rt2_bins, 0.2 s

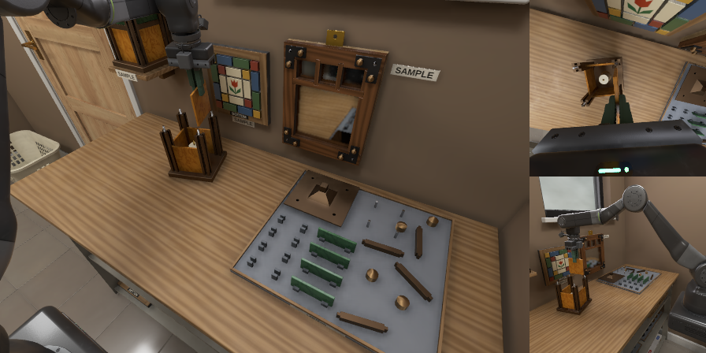R 716 185 283, 5 2 -100, 31 -95 0, 5. Base. Camera 186 -351 596, 64 40 -66, 51 -86 -3

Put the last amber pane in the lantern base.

0 128 128 122 127 128 128 254 128 128 128
